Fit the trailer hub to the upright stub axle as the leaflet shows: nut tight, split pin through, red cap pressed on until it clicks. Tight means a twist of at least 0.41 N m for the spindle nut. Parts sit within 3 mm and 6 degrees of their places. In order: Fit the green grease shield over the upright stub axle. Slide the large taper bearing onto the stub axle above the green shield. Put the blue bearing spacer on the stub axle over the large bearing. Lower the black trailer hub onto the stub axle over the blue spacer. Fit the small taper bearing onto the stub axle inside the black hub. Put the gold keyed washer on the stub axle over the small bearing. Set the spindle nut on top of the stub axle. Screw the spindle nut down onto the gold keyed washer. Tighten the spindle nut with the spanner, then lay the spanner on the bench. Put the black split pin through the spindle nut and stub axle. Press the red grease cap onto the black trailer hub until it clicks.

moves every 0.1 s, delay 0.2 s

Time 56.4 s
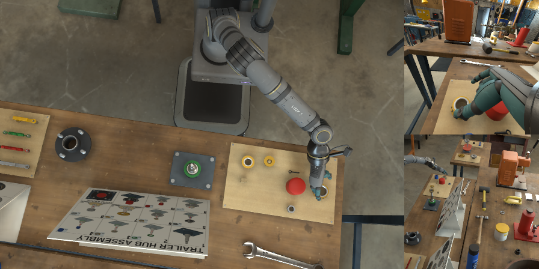C577 R599778274552580469449500414047t513499604i513579606m505537562e529715359

hold
hold
hold
hold
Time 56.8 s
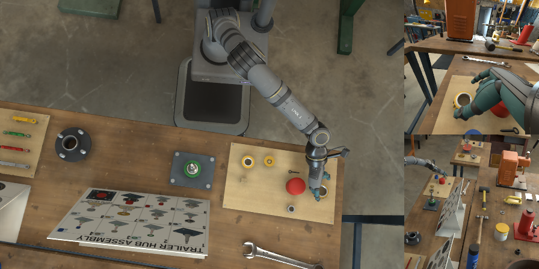C577 R600783274553580470450500413047t513499604i513579606m505537562e530717358

hold
R500503499
R501507498
R502512498
R502515498
R502516498
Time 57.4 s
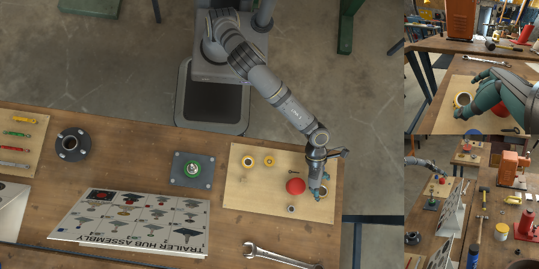C577 R600783274553580470450500413047t513499604i513579606m505537562e530717357

R501515499
R501511499499500500500
R500509500e500506496
R499506500
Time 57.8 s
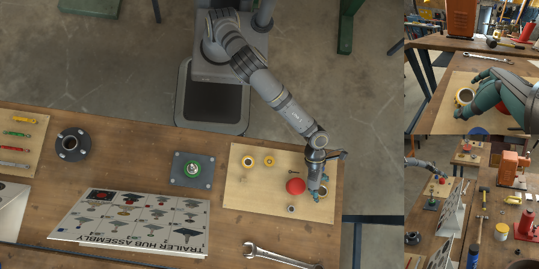C577 R601789273553580470450500413047t513499604i513579606m505537562e532720356

R499504500
hold
hold
hold
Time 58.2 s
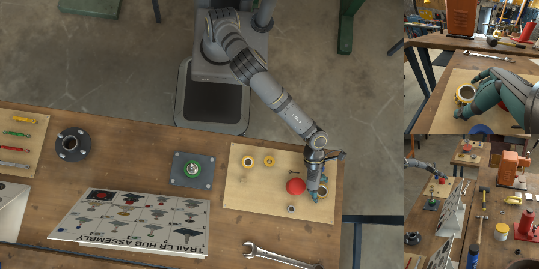C577 R601791273553579470450500413047t513499604i513579606m505537562e532721355

Rt500503500i500498500
Rt500505500i500496500
Ri500496500
Rt500505500i500496500
Rt500504500i500496500
Rt500504500i500496500
Rt500504500i500496500
Rt500504500i500496500
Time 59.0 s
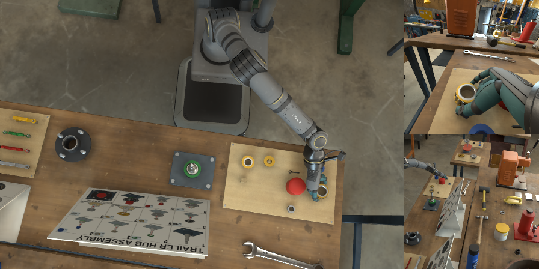C577 R601792273553579470450500413037t513506604i513573606m505537562e532722355

Ri500496500
Rt500501500i500498500
Rt500506500i500493500m500500499
Rt500512499i500488499m500500497
Rt501513499i501487499
Rt500514498i501486498m500500497
Rt500515498i501485498m500500497
hold
